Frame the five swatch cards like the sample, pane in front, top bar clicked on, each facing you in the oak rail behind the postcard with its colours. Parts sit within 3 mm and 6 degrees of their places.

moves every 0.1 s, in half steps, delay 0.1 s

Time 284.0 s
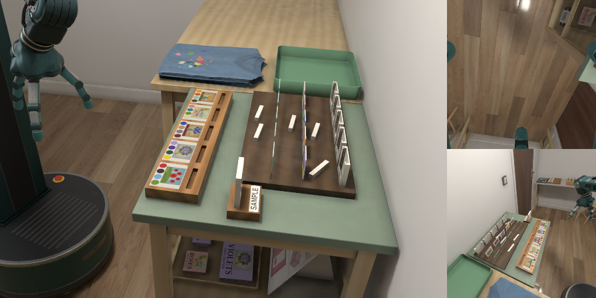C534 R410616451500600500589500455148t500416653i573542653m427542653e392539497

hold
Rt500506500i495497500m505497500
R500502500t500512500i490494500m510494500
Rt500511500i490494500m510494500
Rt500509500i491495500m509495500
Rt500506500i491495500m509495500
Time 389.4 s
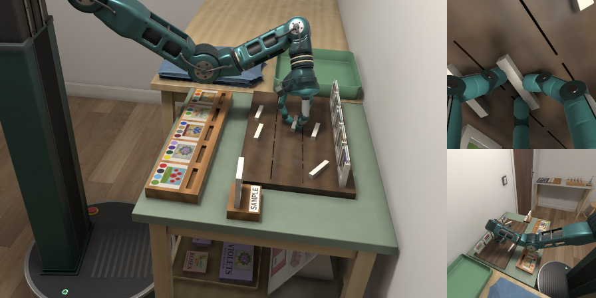C534 R555654513498600501478499598025t500474653i509505651m478513653e491620530

hold
R502480491501498496500
R502460478501496490500
R508454447498496483500
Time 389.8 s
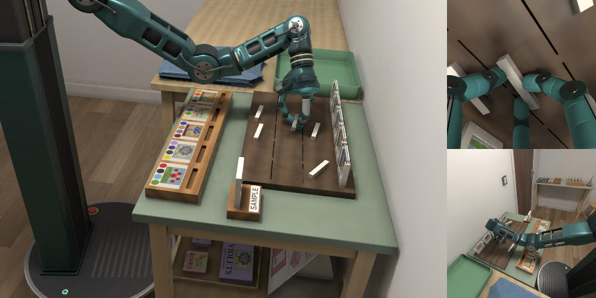C534 R555650511501600501477500597026t500473653i508505650m477513653e491621529

R513464419497496482500
R515470401498496480500
R518472398498496480500
R516474399498496480500
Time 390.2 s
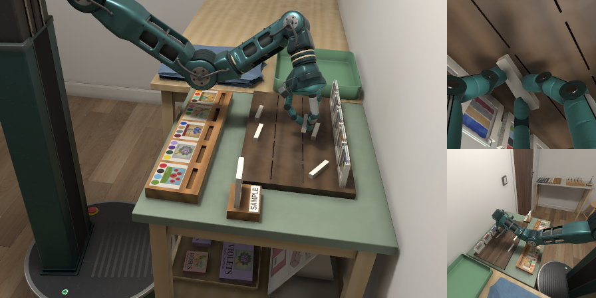C534 R558643492515599499474504597026t500473653i508505650m477513653e489621519

R516474399498496480500
R516472399498496480500
R516472399497496479500
R515474401497494479500
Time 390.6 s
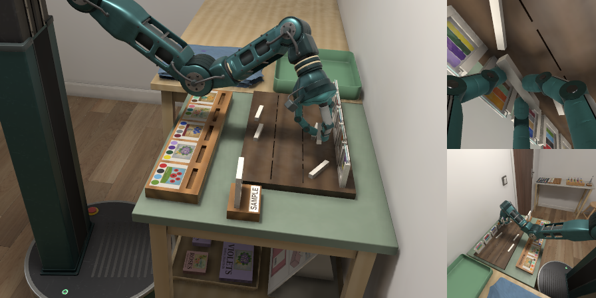C534 R562637471529596499472510596026t500473653i508505650m477513653e488619507

R517476405498496480500
R530482423499498486500
R539492450498498490500
R530500476
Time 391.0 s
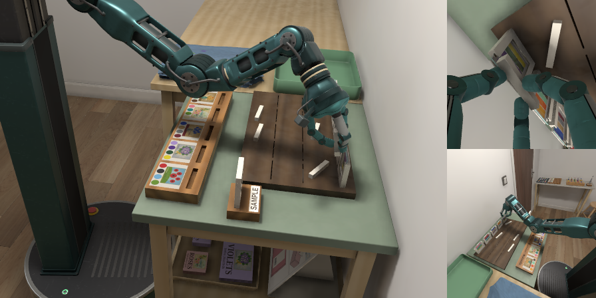C534 R568634454539592499471513595026t500473653i508505650m477513653e488613497

R516502493
R506500499
hold
hold
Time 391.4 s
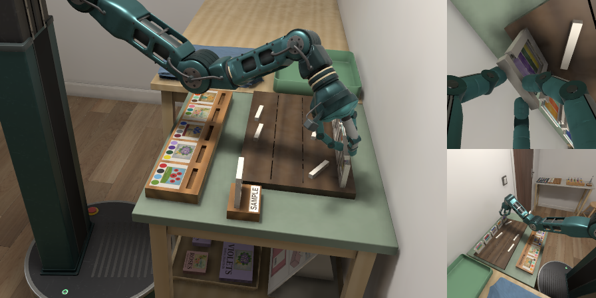C534 R570634453539592498471514595026t500473653i508505650m477513653e489611497

hold
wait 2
R500504500499500494500
R502510501499500489500
R503512500
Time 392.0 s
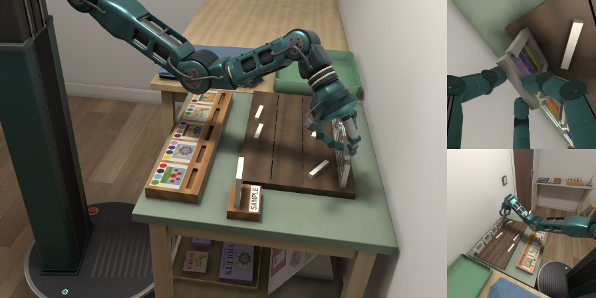C534 R571634453542591498471515595026t500473653i508505650m477513653e487614497

R504508501
R506504502500500503500
R507504504501498506500
R506502502502498510500
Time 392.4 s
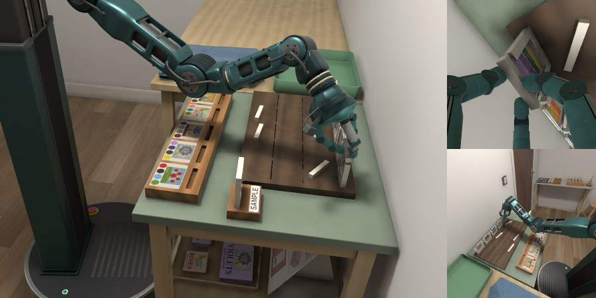C534 R572636453543590498471516595026t500473653i508505650m477513653e488613497

R506502502503500515500
R506504502499500523500
R507506504498498527500
R507508501497498529500
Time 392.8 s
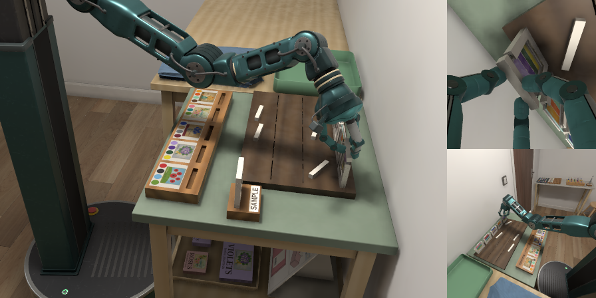C534 R573636454531595499469511594025t500473653i508505650m477513653e493602497

R506510499497498526500
R501502498496500515500
R498500499
hold
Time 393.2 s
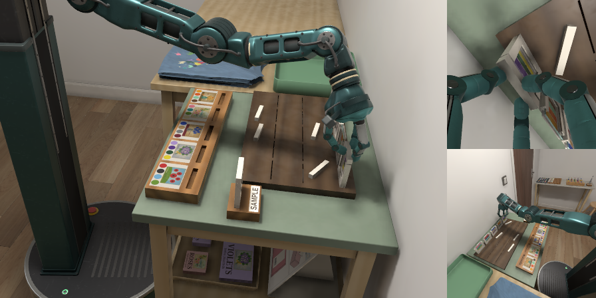C534 R573638454517599497467509594026t500473653i508505650m477514653e497591498

hold
Rt500490500i500500497m494503500
Rt500481499i510506499m490506500
Rt500479498m486508500
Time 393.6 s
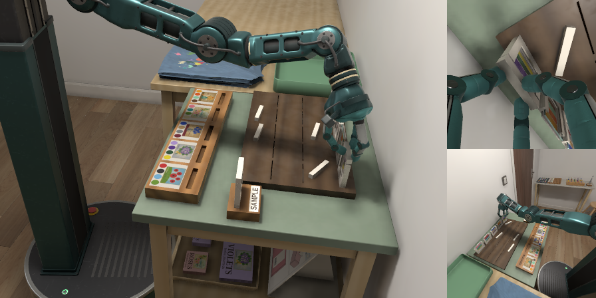C534 R573638453517599497467509594031t500468653i509505649m474515653e497591498

Rt500485498i510506498m491505500
Rt500503500i509505502m500500499
Rt500511501i505503504m505497500
Rt500512501i502501505m505497500
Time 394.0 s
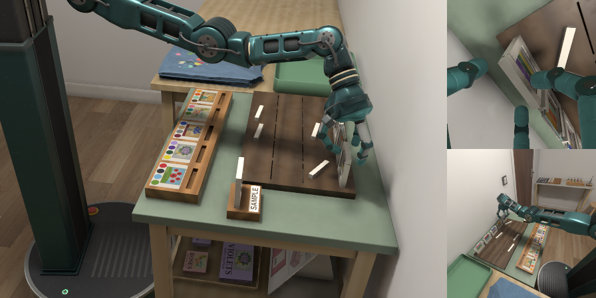C534 R573638453517599497467509594056t500455652i520512649m466520653e497591497

Rt500507500m503498500
hold
Rt500502500i499499500
hold
hold
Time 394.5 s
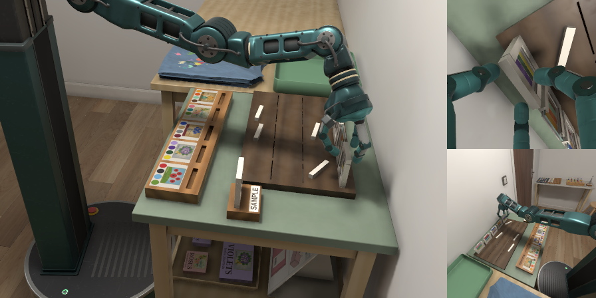C534 R573638453517599497467509594046t500465653i521512653m470518653e497591497

R502496501499498494500
R500492500499498489500
R489488501
R479484503500500497500
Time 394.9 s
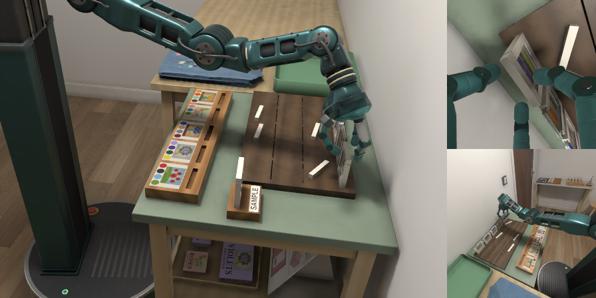C534 R572636454522598496467511594046t500465653i521512653m470518653e495598498

R478490505
R485502503
R493518502
R497532500500500500500
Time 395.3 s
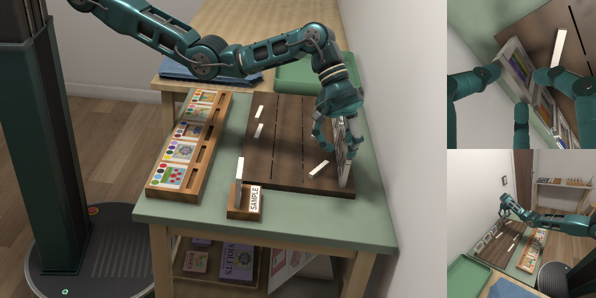C534 R569636454523597496467511594046t500465653i521512653m469518653e493603498

R497538500
R497548500
hold
Rt500499500m502499501
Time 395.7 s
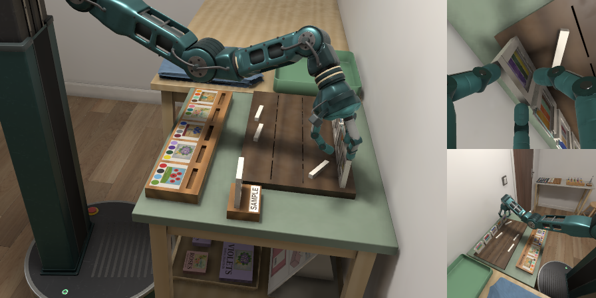C534 R569636454526596495467514594047t500465652i521512653m469518651e492605498

R500530500m502499502
R500514500m503499503
R500500500
R503492500t500500501m500500501
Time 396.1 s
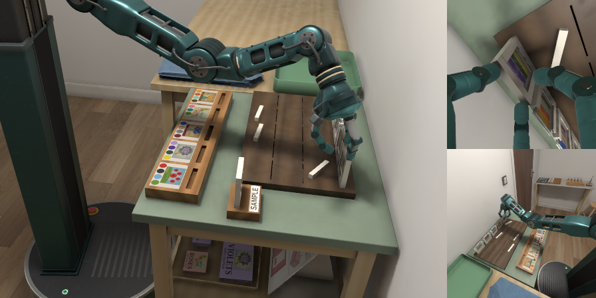C534 R569636454524597497467511594046t500464652i521512653m470517653e493604498

R513492497t500501500m500500499
R524494496m499500498
R524502496
R517510498
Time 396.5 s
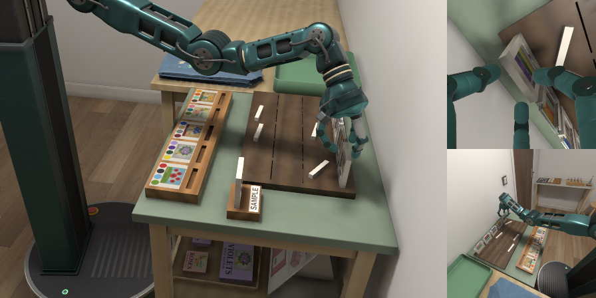C534 R573635453522597496467511594046t500465652i521512653m470517652e495597497

R508518499
R503522500
R494518501
R490508502
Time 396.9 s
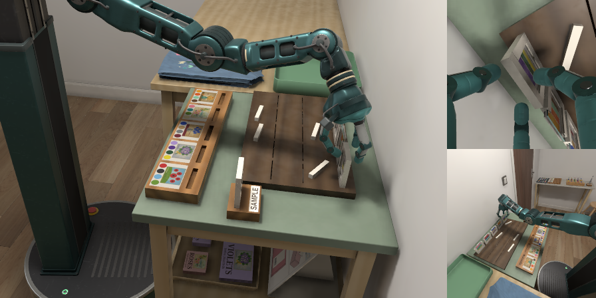C534 R573639453522597496467511594046t500465652i521512653m469518652e495598498

R492504501
R497500500
hold
hold
Rt500505500i486492498m505497500
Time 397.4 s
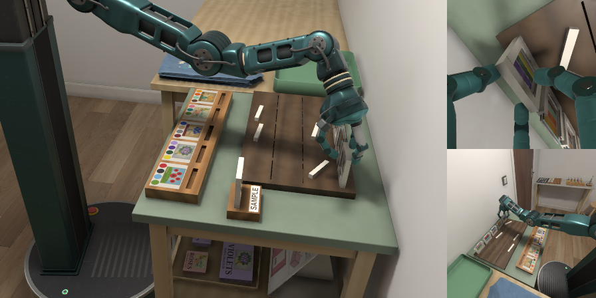C534 R572639454522597496467511594046t500465652i521512653m469518652e495600498

Ri481489492
Ri481489490
Rt500502500i483490489
Rt500503500i481489485m503498500
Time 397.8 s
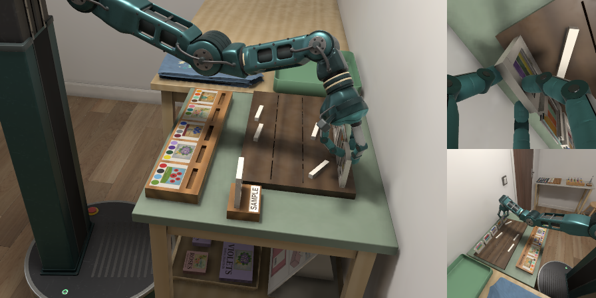C534 R573639454522597496467511594031t500469653i507504648m473516652e495600498

Rt500505500i481489485m505497501
Rt500506499i481489484m507496500
Rt500508498m509495499
Rt500509497m510494497
Rm511494496
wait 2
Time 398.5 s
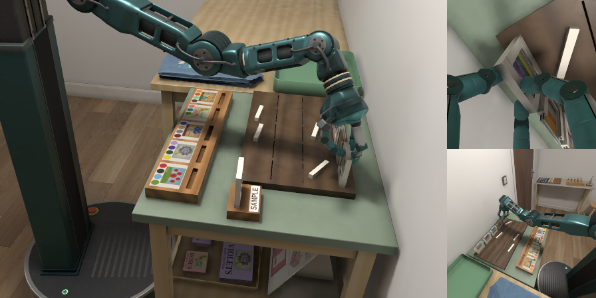C534 R573639454522597496467511594028t500471653i506504648m474515654e495600498

R500494500
R500488500
R500480500
R500478500
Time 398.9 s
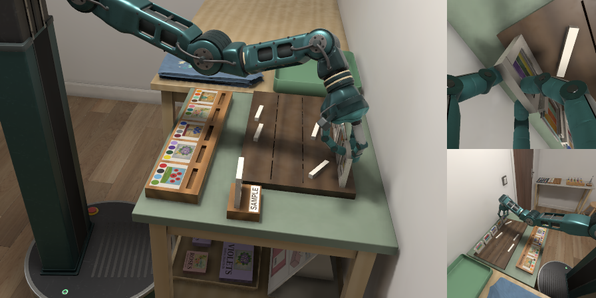C534 R573637454522597496467511594028t500471653i506504648m474515653e495599498

R500482500
R500488500
hold
hold
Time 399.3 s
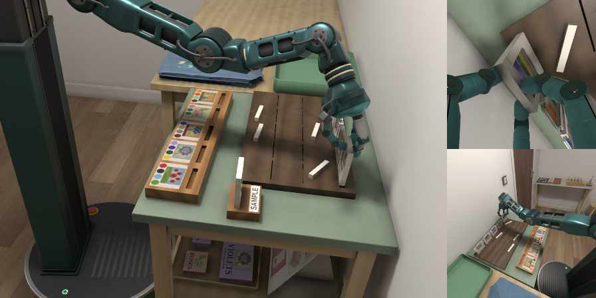C534 R573634454522597496467511594028t500471653i506504648m474515654e495597498

hold
R499496502
R499484502e500488500
R500470500e500470500
R500454500e500456500
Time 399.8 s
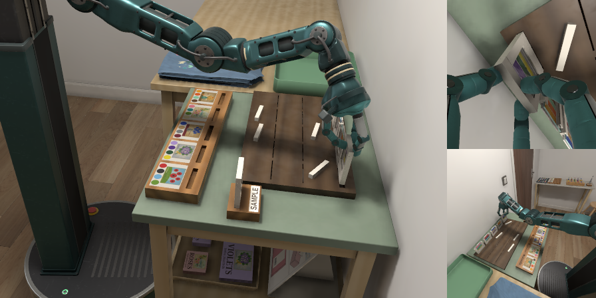C534 R573632454522597496467511594028t500471653i506504648m474515654e495595498

R498446499e501452498
R500450500e501456498
R500460500e500462500
R500464500e500464500
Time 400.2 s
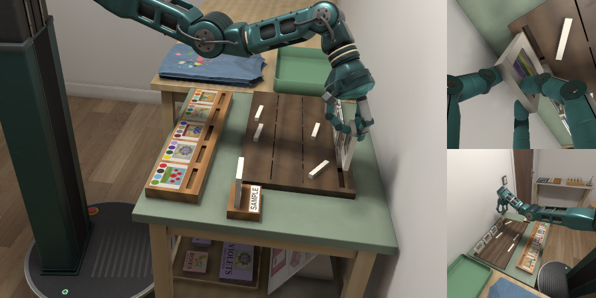C534 R572622454522597496467511594028t500471653i506504648m474515654e496585497

R500464500e500464500
R500464500e500464500
R500466500e500464500
R500464500e500464500
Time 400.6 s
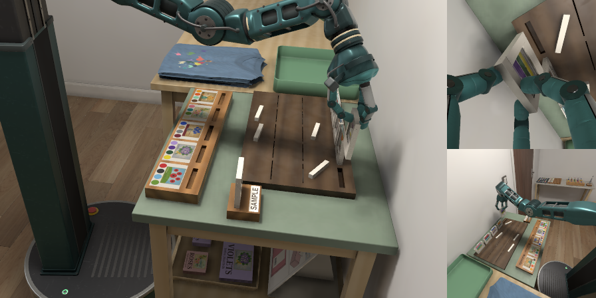C534 R573614454522597496467511594028t500471653i506504648m474515654e496578497

R500466500e500466500
R499474502e497472500
Re497482500
hold
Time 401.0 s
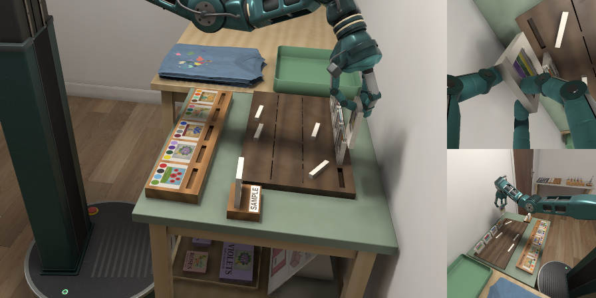C534 R572608454522597496467511594028t500471653i506504648m474515654e495572498

R500502500
hold
hold
R478506505
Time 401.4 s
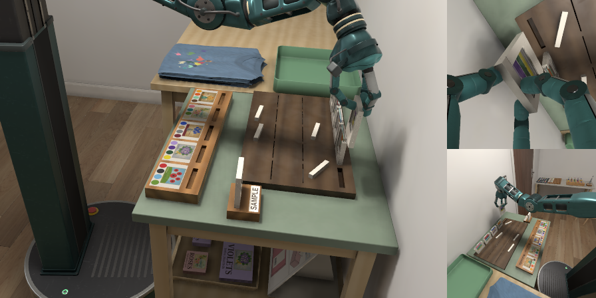C534 R573609454522597496467511594028t500471653i506504648m474515654e495572498

R454512511502500501500
R437518513503500503500
R433516515502500504500
R430520515503500505500
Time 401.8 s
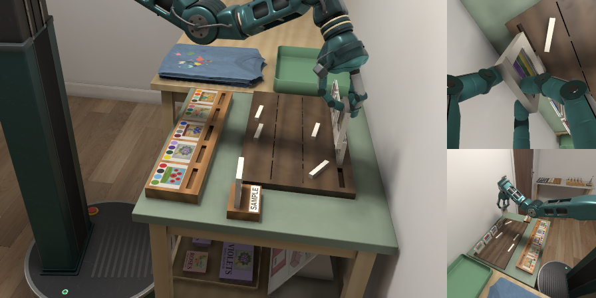C534 R563611456521598497467510594028t500471653i506504648m474515654e489586499

R430520515
R429520514502500504500
R429520516503500505500
R430518515
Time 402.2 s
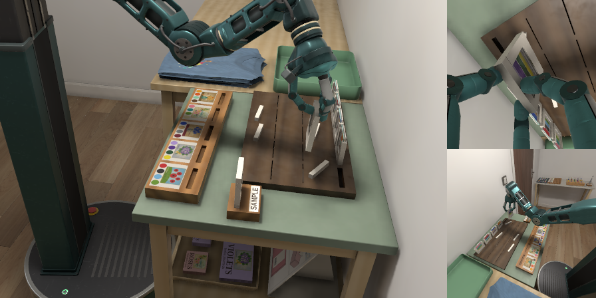C534 R548616459519598498467508594028t500471653i506504648m474515654e481599501

R430520515503500505500
R430520515
R430520515502500504500
R430518515505500504500
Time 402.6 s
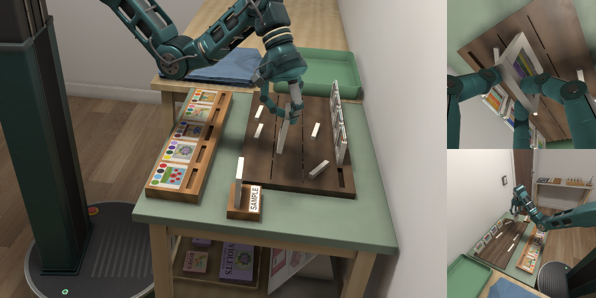C534 R533620462517599500467506594028t500471653i506504648m474515654e472608503

R432518513505500504500
R432520513503500505500
R430520515
R430520515502500504500
